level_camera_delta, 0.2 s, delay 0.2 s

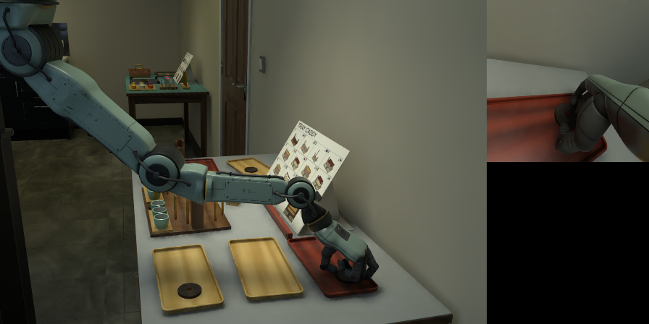R 279 638 1034, 6 99 11, 89 0 -45, 31, tips 22 21 131, 21 91 132, 8 52 90, -13 48 79. Base. Camera 648, 1 31 95, 100 -2 0

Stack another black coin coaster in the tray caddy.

R500500500500500500496t499502503i500497502m500499496r500500496 B500500500
